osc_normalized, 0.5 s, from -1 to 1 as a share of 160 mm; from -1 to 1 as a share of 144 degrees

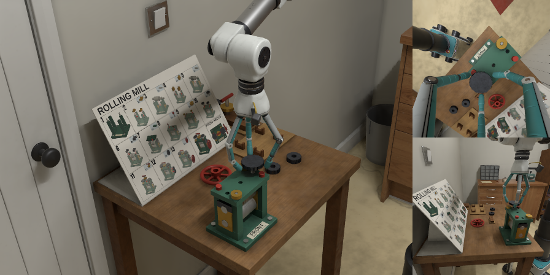R 465 -7 180, 0 0 -100, 99 -16 0, 64, tips 0 -38 199, 34 19 199, -33 20 199. Base. Camera 198 1083 972, 28 -79 -54, -95 -30 -6

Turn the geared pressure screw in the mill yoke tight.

[-0.004, -0.001, -0.001, 0.001, 0.000, 0.342, 0.27, 0.000, 0.000, 0.000, 0.000, 0.000, 0.000, 0.000, 0.000, 0.000, 0.000, 0.000, 0.000]
